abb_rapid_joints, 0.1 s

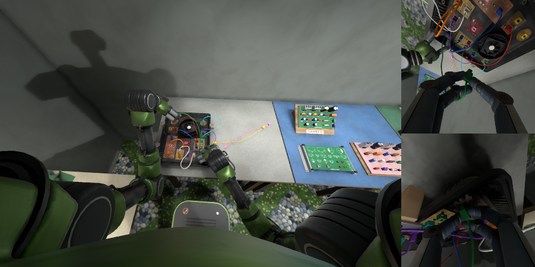R joints -35 -14 119 -21 -64 -98, 417 31 43, 20 55 -81, -86 49 12, 0, tips 0 -11 147, 12 7 139, -12 -5 136. L joints 1 13 134 5 -105 -132, 516 140 269, 16 -54 -83, 85 51 -16, 0, tips 0 9 146, 12 -11 145, -12 1 139. Torso joints 611. Base. Camera 97 4 803, 52 3 -85, 6 -100 0
T_ROB_R: MoveAbsJ [-35.2,-14.4,119.3,-21.1,-64.1,-97.7], vmax, fine, tool0;
T_ROB_R: g_MoveTo 0.0;
T_ROB_R: Set_thumb [0.0,-11.3,147.4];
T_ROB_R: Set_index [11.5,6.9,138.6];
T_ROB_R: Set_middle [-11.5,-4.6,136.4];
T_ROB_L: MoveAbsJ [0.5,13.3,133.9,5.4,-104.9,-131.7], vmax, fine, tool0;
T_ROB_L: g_MoveTo 0.0;
T_ROB_L: Set_thumb [0.0,9.3,146.4];
T_ROB_L: Set_index [11.5,-11.4,144.8];
T_ROB_L: Set_middle [-11.5,1.2,138.7];
Set_torso [611.5];
Set_base [0.0,0.0,0.0];

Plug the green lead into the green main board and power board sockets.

T_ROB_R: MoveAbsJ [-35.2,-14.2,117.6,-21.2,-63.2,-97.5], vmax, fine, tool0;
T_ROB_R: Set_thumb [0.0,8.6,138.3];
T_ROB_R: Set_index [11.5,-15.0,128.7];
T_ROB_R: Set_middle [-11.5,-8.0,136.9];
T_ROB_L: MoveAbsJ [0.6,13.6,133.7,5.4,-105.1,-131.6], vmax, fine, tool0;
T_ROB_L: Set_thumb [0.0,-10.6,137.0];
T_ROB_L: Set_index [11.5,13.7,130.8];
T_ROB_L: Set_middle [-11.5,5.6,136.2];
Set_torso [610.3];
Set_base [0.1,0.2,0.0];
